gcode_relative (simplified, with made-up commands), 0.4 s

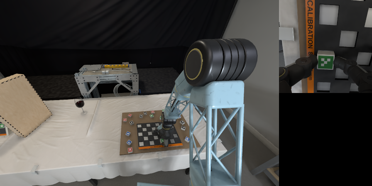R 487 56 794, 2 0 -100, 98 18 2, 28, tips 0 -26 175, 30 95 177, 0 25 177, -30 95 177. Base. Head 5 35. Camera 28 210 1583, 81 6 -58, 8 -100 0

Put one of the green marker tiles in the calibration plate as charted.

G91 G1 X0.1 Y0.3 Z-5.3 A0.0 B0.0 C0.0 S12.9
